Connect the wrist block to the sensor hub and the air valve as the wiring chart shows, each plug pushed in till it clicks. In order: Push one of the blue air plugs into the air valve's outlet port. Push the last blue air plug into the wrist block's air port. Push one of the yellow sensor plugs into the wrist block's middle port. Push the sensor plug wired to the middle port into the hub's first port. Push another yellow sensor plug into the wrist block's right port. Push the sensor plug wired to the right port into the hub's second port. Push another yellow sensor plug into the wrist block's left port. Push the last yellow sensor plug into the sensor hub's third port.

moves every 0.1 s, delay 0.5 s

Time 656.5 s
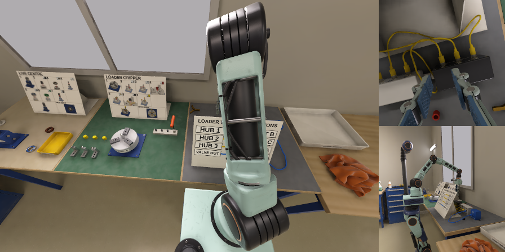C552 R546630380499599487400500508036e520521315

hold
hold
hold
hold
hold
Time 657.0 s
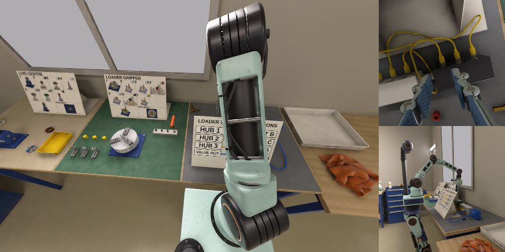C552 R546630380499599487400500508036e520521315

hold
hold
hold
hold
hold
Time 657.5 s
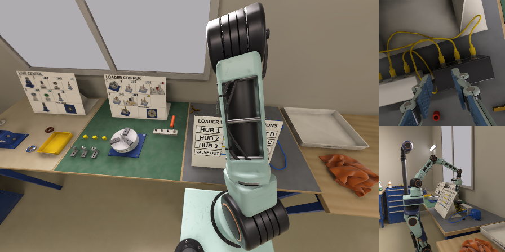C552 R546630380499599487400500508036e520521315

done
